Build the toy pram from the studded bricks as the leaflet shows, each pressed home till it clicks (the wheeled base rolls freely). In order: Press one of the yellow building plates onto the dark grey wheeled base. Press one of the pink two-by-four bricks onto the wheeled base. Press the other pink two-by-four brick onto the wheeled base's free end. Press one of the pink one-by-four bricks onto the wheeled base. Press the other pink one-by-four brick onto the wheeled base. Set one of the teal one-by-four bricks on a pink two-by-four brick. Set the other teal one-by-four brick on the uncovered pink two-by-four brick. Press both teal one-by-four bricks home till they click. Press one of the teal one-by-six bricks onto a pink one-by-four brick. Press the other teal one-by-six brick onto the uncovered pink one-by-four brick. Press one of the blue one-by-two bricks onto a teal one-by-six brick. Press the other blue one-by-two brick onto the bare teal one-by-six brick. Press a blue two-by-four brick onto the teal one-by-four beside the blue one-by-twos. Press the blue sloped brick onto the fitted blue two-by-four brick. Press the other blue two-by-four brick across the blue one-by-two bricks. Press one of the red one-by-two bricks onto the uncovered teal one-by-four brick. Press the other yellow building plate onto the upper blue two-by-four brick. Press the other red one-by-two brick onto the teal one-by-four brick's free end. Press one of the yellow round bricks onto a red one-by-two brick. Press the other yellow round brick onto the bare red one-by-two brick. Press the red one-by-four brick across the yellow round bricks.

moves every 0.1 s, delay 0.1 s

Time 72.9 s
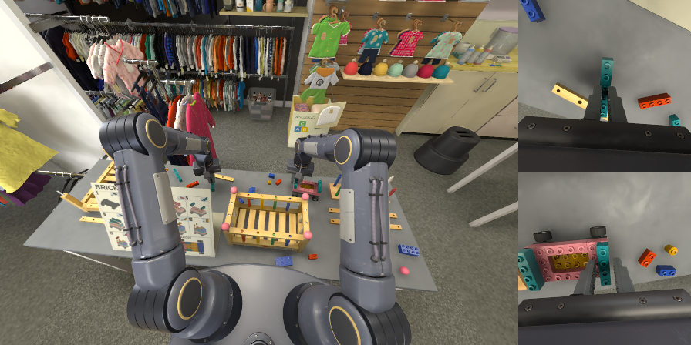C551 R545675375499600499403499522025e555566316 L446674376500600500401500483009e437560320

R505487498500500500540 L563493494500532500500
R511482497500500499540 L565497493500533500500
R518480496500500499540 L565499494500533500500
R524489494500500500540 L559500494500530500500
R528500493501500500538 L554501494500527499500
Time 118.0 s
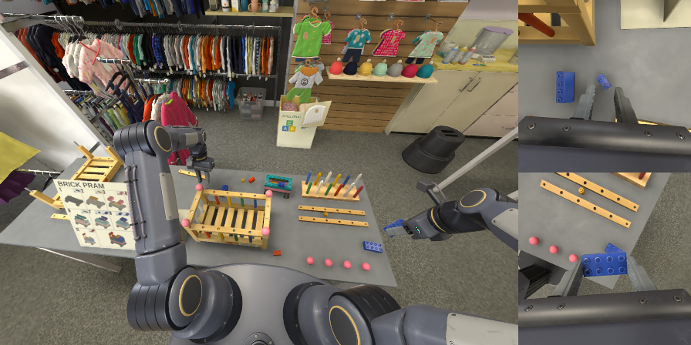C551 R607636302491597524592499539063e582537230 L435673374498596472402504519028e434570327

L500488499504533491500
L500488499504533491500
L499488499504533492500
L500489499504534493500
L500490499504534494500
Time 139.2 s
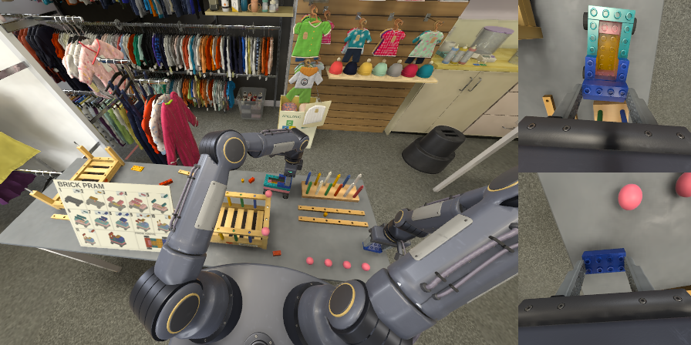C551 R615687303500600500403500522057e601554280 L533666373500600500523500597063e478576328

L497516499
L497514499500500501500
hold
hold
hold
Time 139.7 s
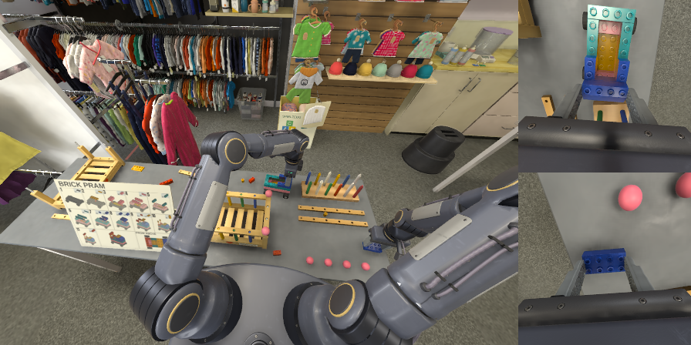C551 R615687304500600500403500522057e601555281 L534667374500600500523500597063e478577329

R499490500 L497508499500500501510
R497481502500499500500 L498503499
R491471506500496500500 L498500499
R483465511500493500500 L499495500
R471470519500487500500 L499492499
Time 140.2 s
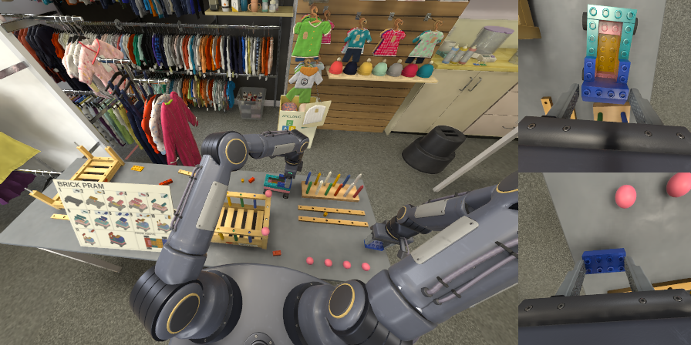C551 R614682304500600500402500521057e597550276 L534668373499600500523501597073e478577328

R460480529500481500500 L499492499500499499500
R453488536500477500500 L498487500500496499500
R450493538500476500500 L496482501500492500460
R450497537500476500500 L493480501500482500460
R449499538500475500500 L489482502501472500460
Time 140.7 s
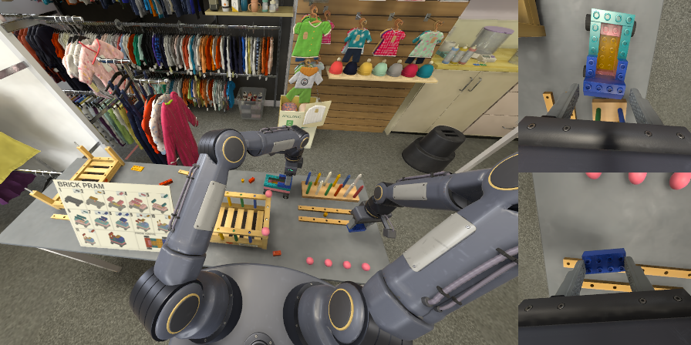C551 R594670320500600500401500487057e588545278 L533662374499600500517500598073e477574327

R453500535500477500500 L486489504501467500500
R458501531500480500500 L486494504500466500461
R469500523501486500500 L487498503500466500500
R479500515501490500500 L487498503500466500500
R489499507 L487499503500466500500
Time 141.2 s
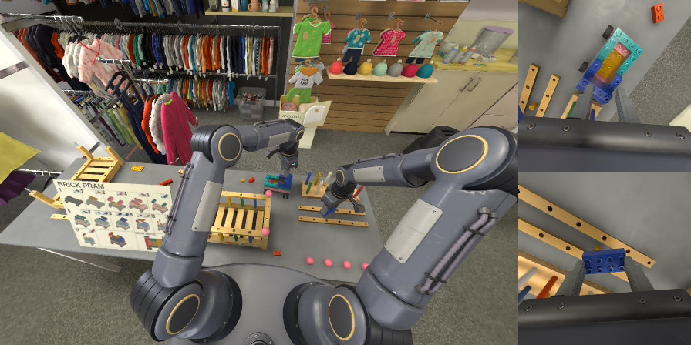C551 R572671337501600499413500451057e581549291 L527657376499600500462500592033e476569324

R496500501500498501500 L487500503500466500500
L487500503500466500500
L487499503500466500500
L486499504500465500500
L487499504501466500500e497498499
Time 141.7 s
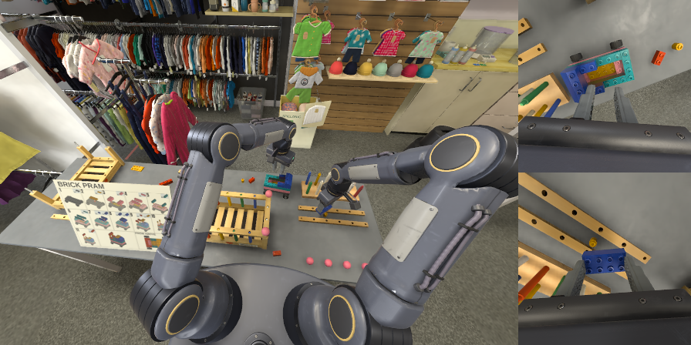C551 R569671339500600500415500447057e581550293 L521657378500600500415500553027e475567323

L487499503501466500500
L486500503500466500500
L486499504500465500500
L487499504500465500500
L487499503500465500500
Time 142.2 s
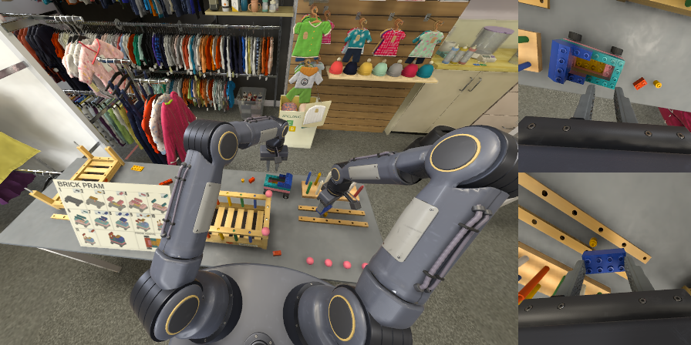C551 R569671339500600500415500447057e581550293 L514657380500600500400500494027e474565322

R499499499 L487500503500466500500
L487500503500466500500
L487500503500466500500
L487500503501465500500
L487501504501465500500
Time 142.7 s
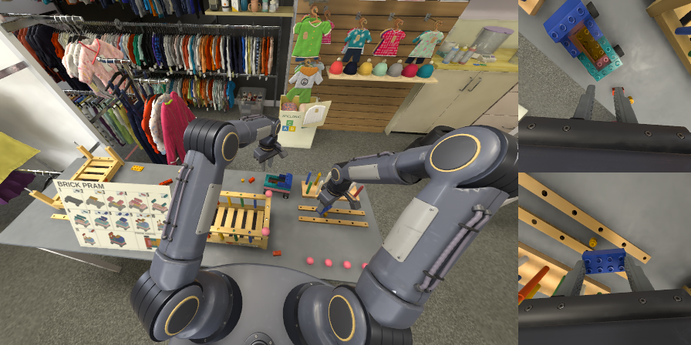C551 R569671339500600500415500447057e581550292 L508657382500600499419499442027e475563320

L487503504500466500500
L486505504500466500500
L486509503500466500500
L487512503500466500500
L487516503500465500500
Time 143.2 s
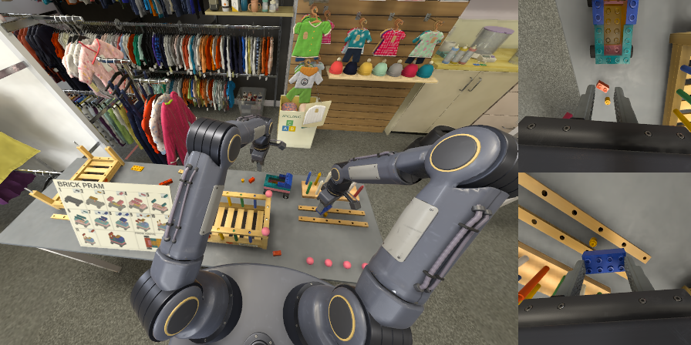C551 R569671339500600500415500447057e581550292 L501660385500600500474500404027e477564320

L487518503500466500500
L486522503500466500500
L487523504501466500500
L487525503501466500500
L488525503500468500500
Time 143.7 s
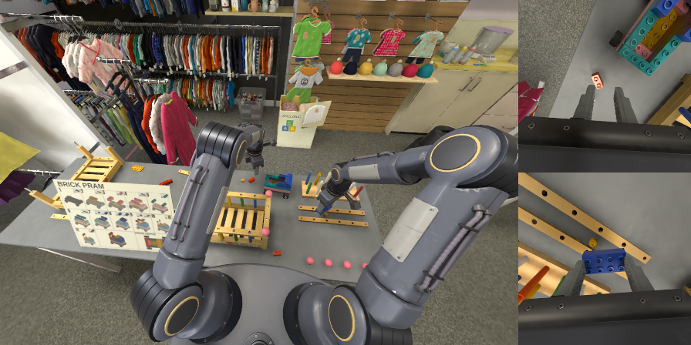C551 R569671339500600500415500447057e581550292 L495669387500600499529499404027e479569323

L489523502500474500500
L493518502500482500500
L497510500501491500500
hold
L499499499
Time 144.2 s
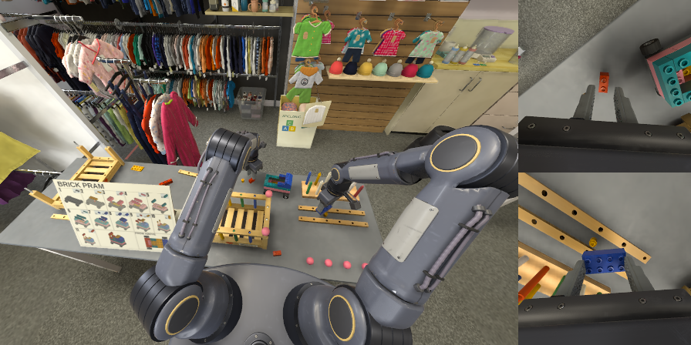C551 R569671339500600500415500447057e581549292 L491681389500600500569500428027e482575326

L499498500500500500500
hold
hold
L498505499
L498510499500501500500
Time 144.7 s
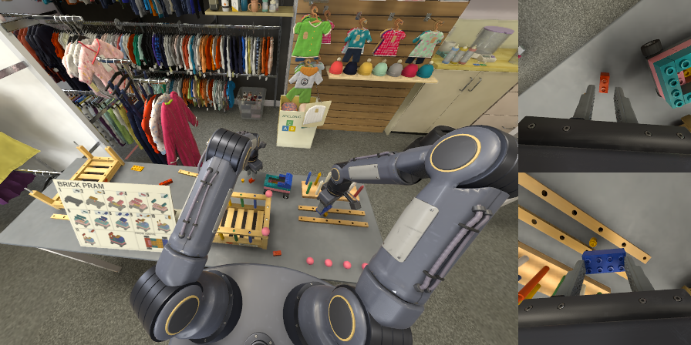C551 R569671339500600500415500447057e581549292 L491681389500600500569500428027e482575326

L498514499
L499515500
L499515499
L500512499500500500479
L501506499
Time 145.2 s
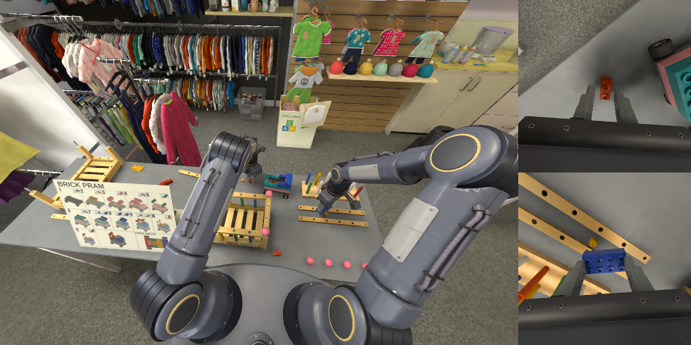C551 R569671339500600500415500447057e581550292 L490688389500600500569500427027e482580328

L501502500
L500499500
hold
hold
hold
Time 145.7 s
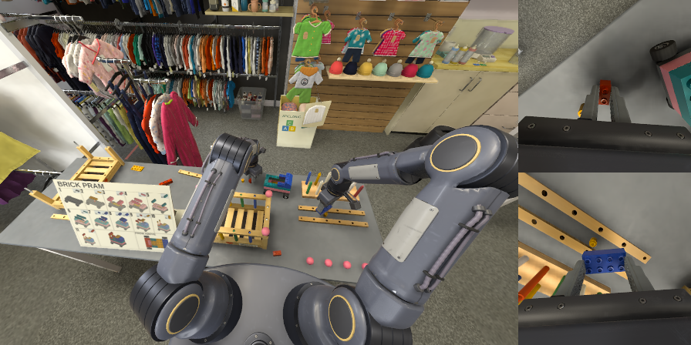C551 R569671339500600500415500447057e581549292 L490689389500600500569500427015e482581328

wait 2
R496493502500498500500 L499492499
R492484506500496500500 L497482498
R485473511500493499500 L492471496
R478464516500490499500 L484465494
R471460522500486500500 L473466490
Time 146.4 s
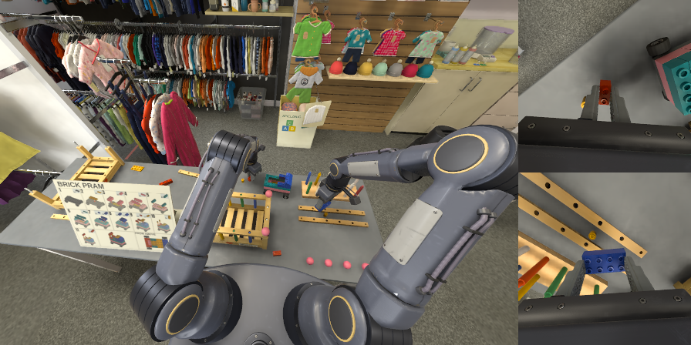C551 R566665342500600500418500443057e580548291 L489683388500600500569500428015e481576326

R465464527500483501500 L467474487
R459473533500479500500 L470481488
R455486535500477500500 L479489491
R454498537500476500500 L488495495
R454506537501476500500
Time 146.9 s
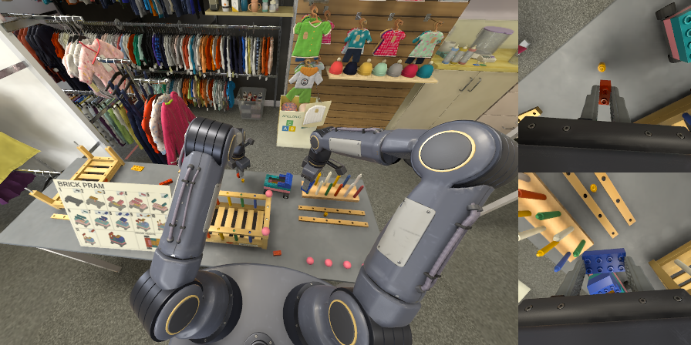C551 R549650357500600499441500420057e574549296 L476671384500600500569500428015e474564322

R458512534501478500500 L499499499
R462514529501481500500
R473512521501486500500
R482509514501491501500
R493504506
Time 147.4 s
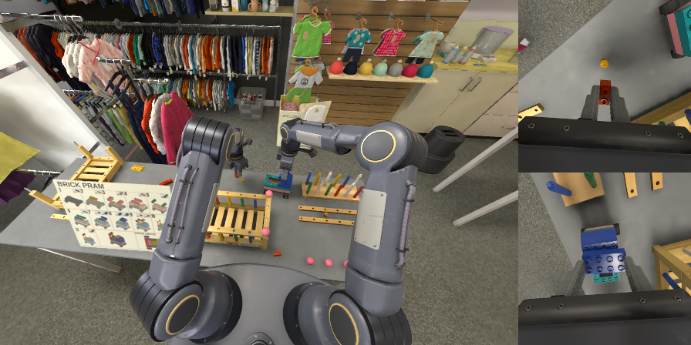C551 R528655373501600500473500404057e563561311 L475671383500600500569500428015e473563321

R498501501500499500500
R500499499
hold
hold
hold
L501499499
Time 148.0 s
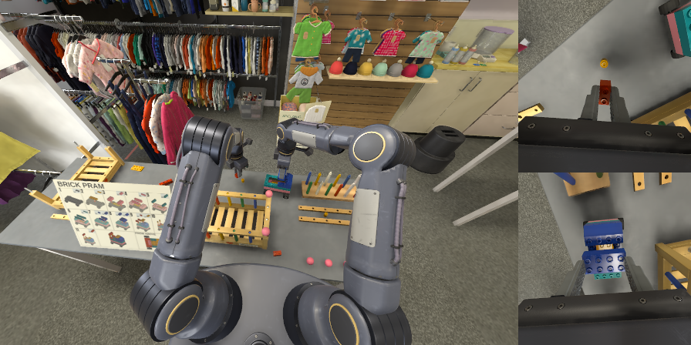C551 R526656375500600500477500403057e561563313 L475670383500600500569500428015e473563321

R501499498
hold
hold
hold
R500508499
R501516498500499500500
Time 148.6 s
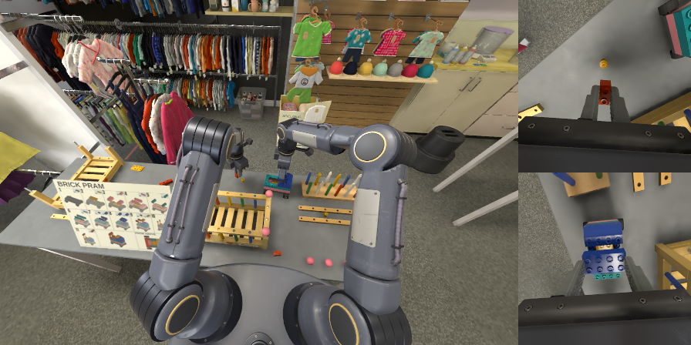C551 R527656375500600500476500403057e561563313 L475670383500600500569500428015e473563321

R502516497
R502509498
R502505498
R502504499
R501503499
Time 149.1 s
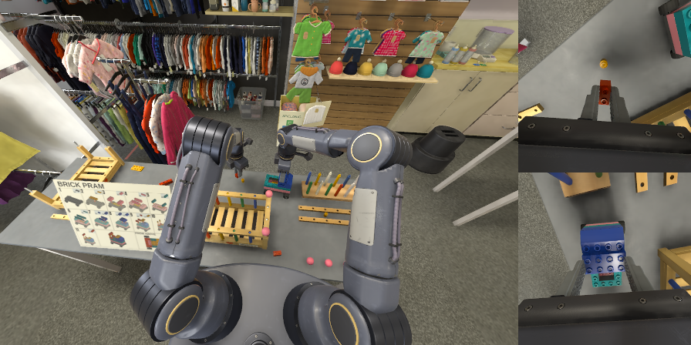C551 R527662374500600500477500403057e562565315 L475670383500600500569500428015e473563321

R500502499
R500501500
R500501500
hold
hold
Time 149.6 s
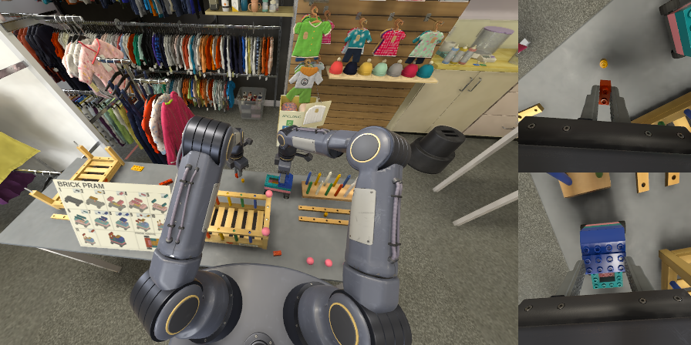C551 R528663374500600500477500403057e562566315 L475670383500600500569500428015e473563321

hold
R501505499
R501508499
R501508499
hold
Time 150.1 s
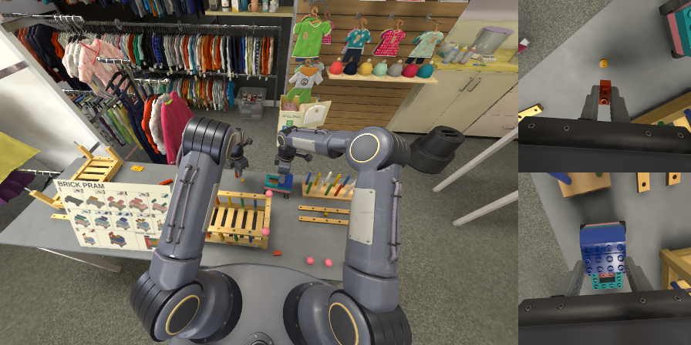C551 R528664375500600500477500403057e562567316 L475670383500600500569500428015e473564321

hold
hold
hold
R501503499500500500510
R501501499
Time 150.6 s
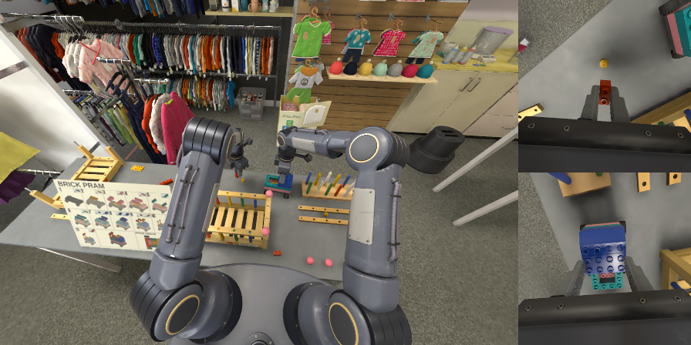C551 R528664375500600500477500403057e562567316 L475671384500600500569500428015e473564322

R501500499
R500499499 L501499499500501500500
R500497499 L505496497500504500500
R500494499 L511492495500509500500
R504490497 L521486492501516500500
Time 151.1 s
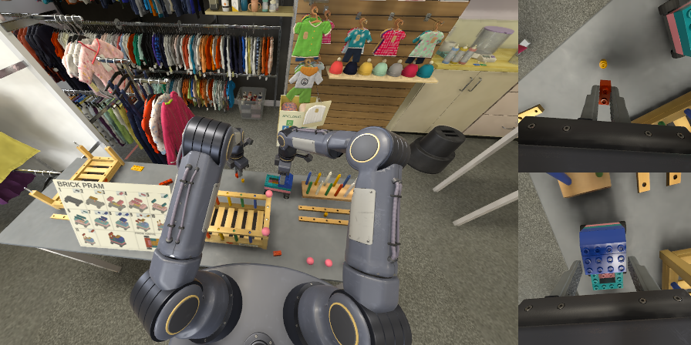C551 R528664374500600500477500403067e562566315 L475670383500600499568500427015e473563321

R509486494500500500461 L529482490500523500500
R521483489 L535480489500528500500
R532482485 L537481488500530500500
R542484481 L538483487500530499500
R548488478 L538487488500530499500
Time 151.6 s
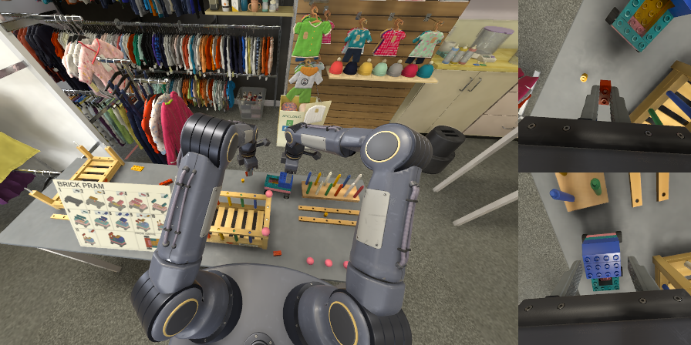C551 R534658372500600500477500403066e567561310 L489663379500600500537500407015e476558315

R551492477 L536492488500529500500
R550496477 L533497489500527500500
R546498478 L525500491500521500500
R541499481 L516502494500514500500
R530499486 L508501496500507499500
